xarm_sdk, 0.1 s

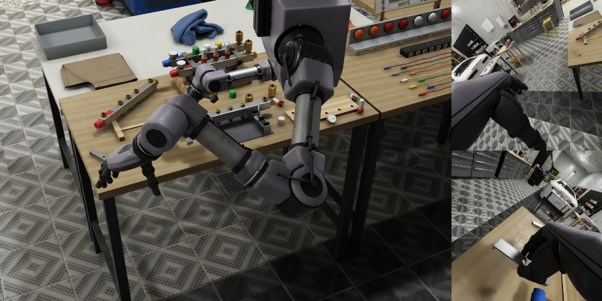R 317 -308 81, 4 1 -100, 95 31 4, 17, tips 15 28 124, 22 60 125, 5 59 125, -12 42 56, -28 40 51. L 480 400 458, 0 0 -100, -82 57 0, 96, tips 15 12 123, 26 -105 124, 5 -106 125, -16 -106 122, -40 -102 103. Base. Camera 429 1432 1335, -12 -78 -61, -99 16 -1
right.set_servo_cartesian([317.4, -307.9, 81.1, 177.8, 0.3, 108.0])
right.set_gripper_position(149)
right.move_thumb(14.9, 27.7, 124.2)
right.move_index(21.6, 59.8, 125.2)
right.move_middle(5.0, 59.3, 124.9)
right.move_ring(-11.7, 42.3, 55.9)
right.move_little(-27.8, 40.4, 50.7)
left.set_servo_cartesian([480.0, 399.8, 457.9, -180.0, -0.2, -125.0])
left.set_gripper_position(850)
left.move_thumb(15.0, 12.0, 123.1)
left.move_index(25.9, -105.4, 124.4)
left.move_middle(5.0, -106.2, 125.3)
left.move_ring(-16.1, -106.3, 121.7)
left.move_little(-39.7, -102.0, 103.2)
base.move(0.0, 0.0, 0.0)

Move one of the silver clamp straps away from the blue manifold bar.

right.set_servo_cartesian([332.9, -304.1, 83.1, 178.5, -0.1, 108.0])
right.set_gripper_position(18)
right.move_thumb(16.8, 44.9, 119.2)
right.move_index(20.6, 50.6, 122.2)
right.move_middle(5.0, 51.2, 121.9)
right.move_ring(-11.6, 42.4, 55.8)
right.move_little(-27.4, 39.7, 51.3)
left.set_servo_cartesian([480.1, 399.9, 458.1, -180.0, -0.2, -125.0])
left.move_thumb(15.0, 11.9, 123.1)
base.move(-0.1, 0.2, 0.0)
